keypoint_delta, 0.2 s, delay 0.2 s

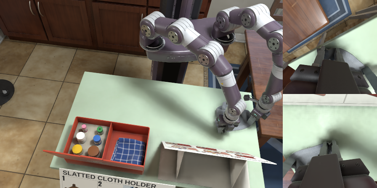R 451 1139 594, 0 100 0, -100 0 -6, 17. L 625 1139 656, 0 100 1, -76 0 -65, 34. Base. Camera 1155, 2 81 58, 100 -3 0

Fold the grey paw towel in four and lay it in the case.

R510502501486500499513500501 L492502494508500506493500493 B500500500
